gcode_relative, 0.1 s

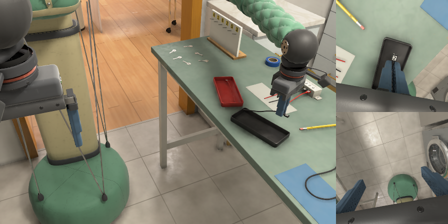R 839 1 332, 0 0 -100, 0 -100 0, 110. L 650 640 101, 0 0 -100, 42 -91 0, 4. Camera 1226 72 660, -75 27 -61, 34 94 0

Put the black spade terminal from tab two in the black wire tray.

T2 G91 G1 X0.6 Y0.2 Z-11.7 A0.0 B0.0 C0.0 S0.2
